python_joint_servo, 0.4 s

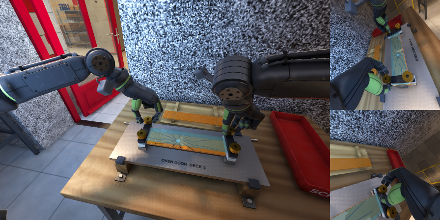R joints 128 26 -109 111 92 -100 127, 440 -131 133, 0 1 -100, 64 -77 -1, 29, tips 15 25 125, 23 68 126, 6 68 126, -10 41 64, -22 40 56. L joints 109 54 -91 107 114 -65 -14, 441 140 132, -1 0 -100, -39 92 1, 28, tips 15 -25 125, 24 -68 125, 6 -68 126, -10 -40 66, -22 -39 59. Torso joints 296. Base. Camera 107 17 430, 79 15 -60, 18 -98 0
right.servo_j([2.237, 0.449, -1.910, 1.944, 1.614, -1.740, 2.221])
right.gripper.move(0.029)
right.move_thumb(0.015, 0.025, 0.125)
right.move_index(0.023, 0.068, 0.126)
right.move_middle(0.006, 0.068, 0.126)
right.move_ring(-0.010, 0.041, 0.064)
right.move_little(-0.022, 0.040, 0.056)
left.servo_j([1.904, 0.938, -1.590, 1.866, 1.988, -1.130, -0.240])
left.gripper.move(0.028)
left.move_thumb(0.015, -0.025, 0.125)
left.move_index(0.024, -0.068, 0.125)
left.move_middle(0.006, -0.068, 0.126)
left.move_ring(-0.010, -0.040, 0.066)
left.move_little(-0.022, -0.039, 0.059)
torso.move(0.296)
base.move(0.000, 0.000, 0.000)

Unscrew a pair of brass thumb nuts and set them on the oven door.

right.servo_j([2.308, 0.194, -2.155, 1.586, 2.081, -1.844, 2.745])
right.move_thumb(0.015, 0.025, 0.124)
right.move_index(0.024, 0.068, 0.125)
right.move_middle(0.006, 0.069, 0.126)
right.move_ring(-0.010, 0.041, 0.066)
right.move_little(-0.022, 0.040, 0.059)
left.servo_j([1.746, 0.729, -1.434, 1.500, 2.284, -1.567, -1.115])
left.gripper.move(0.029)
left.move_middle(0.006, -0.068, 0.125)
left.move_little(-0.021, -0.039, 0.059)
torso.move(0.295)
